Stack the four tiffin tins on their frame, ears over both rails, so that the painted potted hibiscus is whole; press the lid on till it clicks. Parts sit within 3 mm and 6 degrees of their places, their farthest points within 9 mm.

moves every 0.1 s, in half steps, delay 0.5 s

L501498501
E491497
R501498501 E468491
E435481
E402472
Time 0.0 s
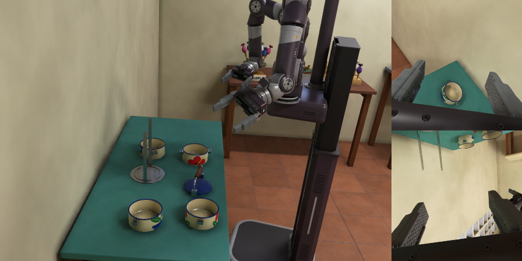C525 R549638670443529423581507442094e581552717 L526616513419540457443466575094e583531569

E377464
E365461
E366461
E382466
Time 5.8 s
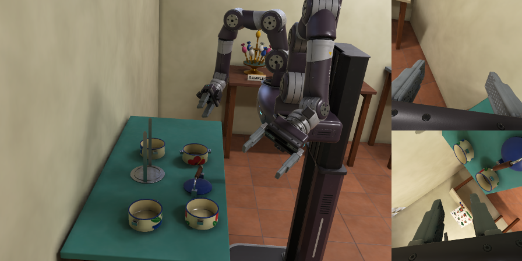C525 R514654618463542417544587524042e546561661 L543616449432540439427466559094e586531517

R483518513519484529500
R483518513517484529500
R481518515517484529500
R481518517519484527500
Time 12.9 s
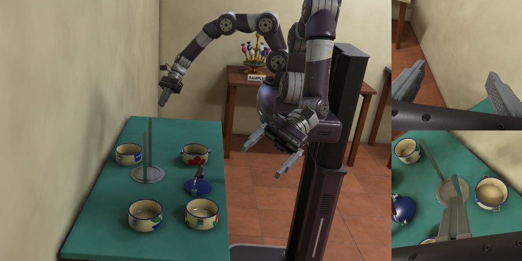C525 R469656637462572442417500555000e538565655 L543616449432540439427466559094e586531517

R502532500e502534500 L502532500e500536502
R502540502e500542500 L502540500e500542498
R502552502e498550502 L502550500e498548492
R502550500e498550500 L502550500e498548494
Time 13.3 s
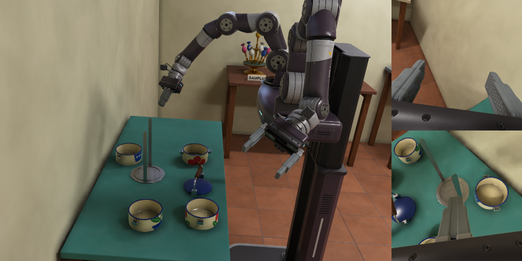C525 R469656637462572442417500555000e538565655 L543617449432540439427466559094e586532516

R500544500e500546500 L502546502e500546498
R502542500e500544500 L502544502e500544500
R502542502e500542500 L502542500e500544502
R502544502e500544500 L502544500e500546500
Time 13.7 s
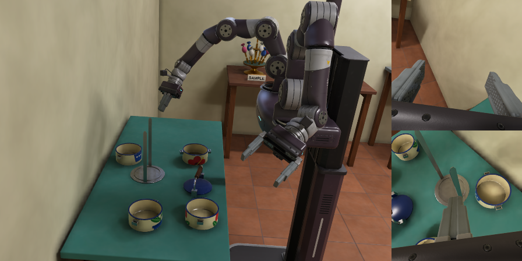C525 R469663637462572442417500555000e538572655 L543624449432540439427466559094e586539516

R502544500e500546500 L502544502e500546500
R502542500e502544500 L502542502e500544502
R502538500e502542500 L502540500e500542502
R502542502e500544500 L502542500e500544500
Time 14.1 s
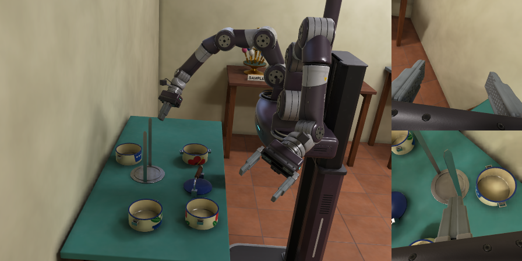C525 R469674637462572442417500555000e538582655 L543634449432540439427466559094e586549515

R502544500e500544500 L502542500e500544500
R500542500e500544500 L502542500e500544502
R500540500e500544500 L502542502e500544500
R502540502e500542500 L502540502e500542500
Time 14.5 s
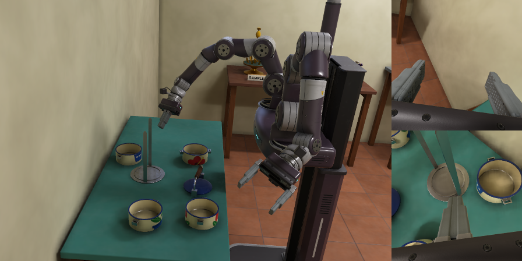C525 R469685637462572442417500555000e538594655 L543645449432540439427466559094e586561515

R502536502e502538500 L502536500e500538502
R502528500e504532498 L502528500e502534510
R502516500e504520498 L502516500e502522510
hold
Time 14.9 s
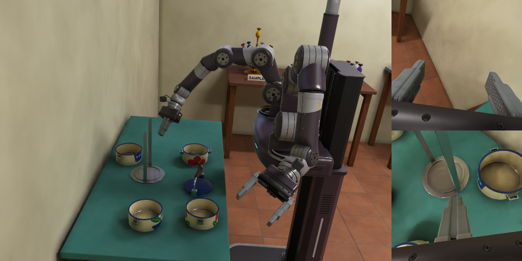C525 R469694637462572442417500555000e538604655 L543655449432540439427466559094e586571515

hold
hold
hold
hold
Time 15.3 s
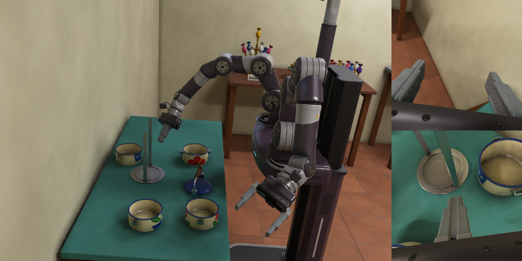C525 R469701637462572443417500555000e538610655 L543662449432540439427466559094e586577516

R476492499500492500540
R448486496500486500540
R428490491500482500540
R419494484500480500515
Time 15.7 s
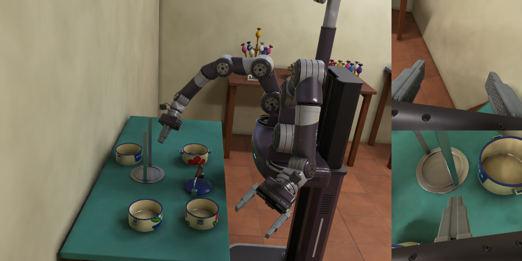C525 R469702637462572443417500555000e538611655 L543662449432540439427466559094e586578517

R427502483500482500500
R445508483500486502500
R470506491500492502500
hold
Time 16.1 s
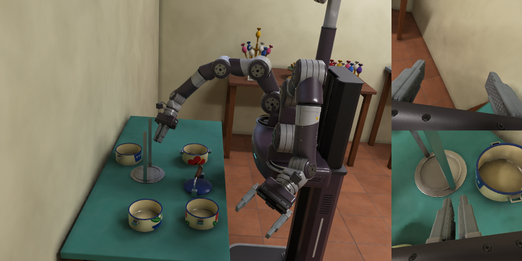C525 R463701637465572441414500551027e534613656 L543662449432540439427466559094e586578517

hold
hold
R496516492
R491534482
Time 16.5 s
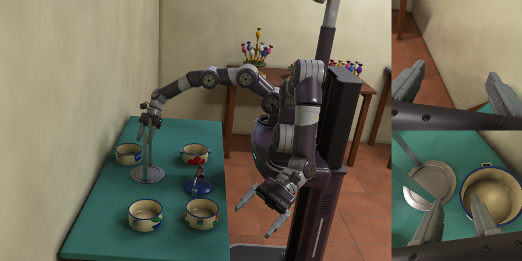C525 R448701633474573436408501539042e523626655 L543662449432540439427466559094e586578517

R489544479
R491548482
R493544484
R495536486500502502500
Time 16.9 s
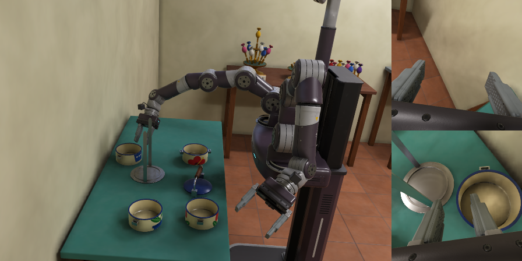C525 R447702633474573436407500538042e522628655 L543662449432540439427466559094e586578517

R496528490
R496520494
R500510496
hold
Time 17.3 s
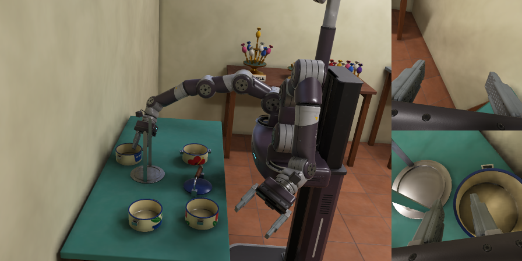C525 R445711629475573436407501537042e520636653 L543662449432540439427466559094e586578517

R502498500
R502498500500500500460
R502500500500500500460
R502500500500500500478
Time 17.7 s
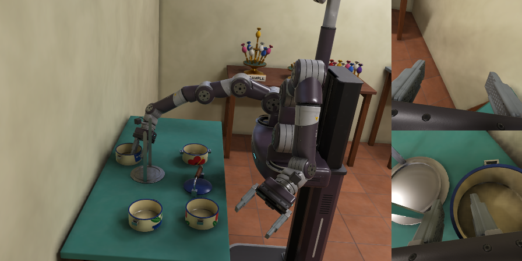C525 R443717626474573436408500538042e519642652 L543662449432540439427466559094e586578517

hold
hold
hold
R507490516
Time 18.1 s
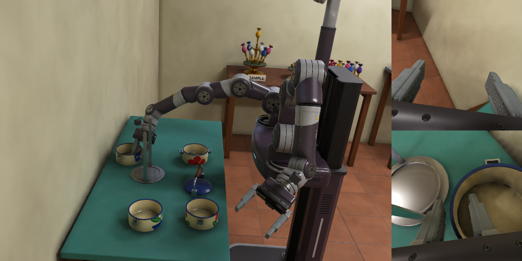C525 R443718626474572436408500538022e519642652 L543662449432540439427466559094e586578517

R512480535
R517480555
R525488569
R523498565
R518502551
R511502529
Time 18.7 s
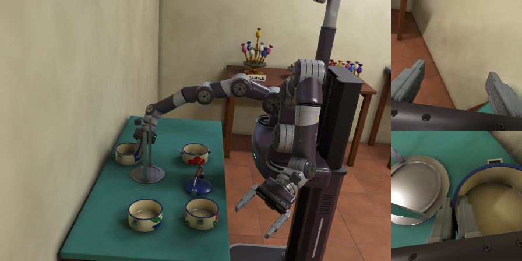C525 R444717627474573436408500538011e519642652 L543663449432540439427466559094e586578517

R506500510
hold
hold
R500504500
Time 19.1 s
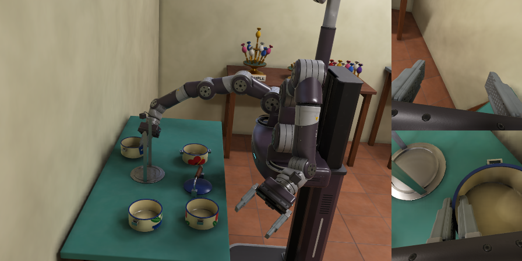C525 R448715640474572436408500538011e521639659 L543662449432540439427466559094e586578517

R500512500500500502531
hold
R502502500
R502500500500500500500
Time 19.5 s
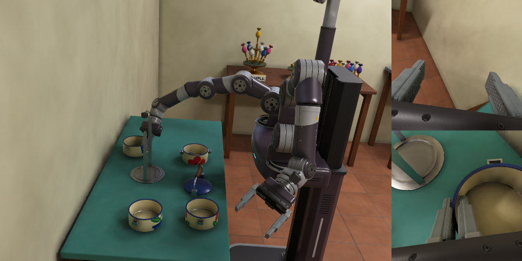C525 R449716643474572436408500538011e522639661 L543662449432540439427466559094e586578517

hold
R498498498500508500500
R496498494500518500500
R492496492500526500500
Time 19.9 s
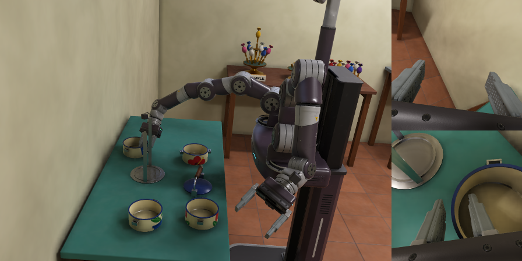C525 R449718643473572436408500538043e522641661 L543662449432540439427466559094e586578517

R488498489500530500500
R488498489500530500500
R488498491500532502500
R486498493500534502500
